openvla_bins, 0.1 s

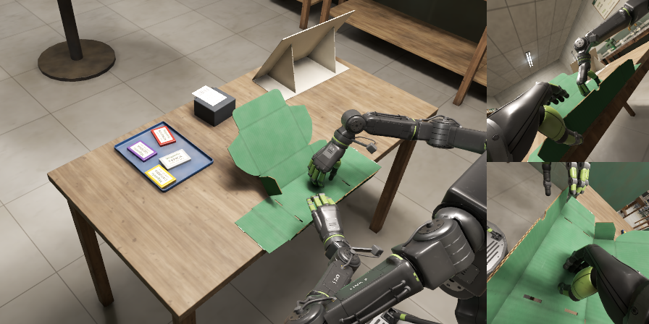R 276 62 1555, 3 68 73, -80 45 -39, 29, tips 15 24 125, 21 68 125, 4 69 125, -12 70 121, -28 72 109. L 234 158 1372, -14 3 99, 7 100 -2, 82, tips 15 2 125, 21 -96 126, 4 -94 126, -12 -95 122, -28 -96 107. Base. Camera 1921, 5 -72 -69

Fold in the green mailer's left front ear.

128 128 128 128 128 128 79 128 128 128 127 128 128 128 128 128 128 128 128 128 128 128 114 131 126 126 128 128 226 128 128 128 128 128 128 128 128 128 128 128 128 128 128 128 128 128 128
